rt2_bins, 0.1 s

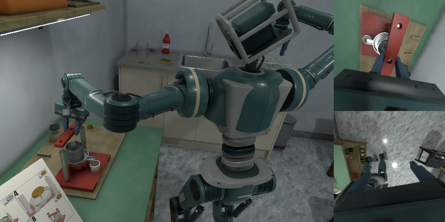R 292 -296 1291, 0 0 -100, 0 -100 0, 110. L 137 643 1017, 6 15 -99, 34 93 16, 32. Base. Camera -639 503 1533, 84 -26 -49, -25 -97 8

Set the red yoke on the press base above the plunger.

0 128 128 128 128 128 128 0 128 128 128 128 128 128 209 128 128 128
